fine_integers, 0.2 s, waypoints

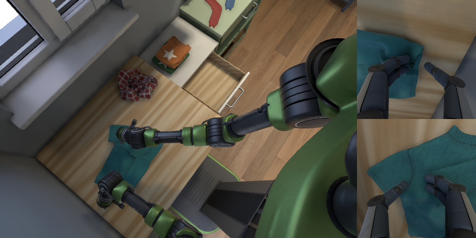R 530 64 792, 12 1 -99, -96 -24 -12, 35, tips 0 -26 146, 12 25 147, -12 25 146. L 395 318 791, 0 0 -100, -7 100 0, 30, tips 0 25 145, 12 -23 146, -12 -23 147. Base. Camera 210 106 1918, 15 -24 -96, -79 -61 3
52979,6432,79201,-24053,18820,-1409,3450,0,-2629,14570,1151,2520,14673,-1152,2543,14638,39549,31767,79106,1091,-31370,64,3050,0,2468,14535,1152,-2274,14618,-1151,-2310,14674,0,0,0

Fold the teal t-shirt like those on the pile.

53418,6532,81070,-24403,19096,-761,3442,0,-2672,14590,1152,2539,14680,-1152,2557,14645,40163,31783,81778,1024,-31405,-3,3085,0,2459,14539,1152,-2304,14619,-1152,-2354,14698,-6,0,-1
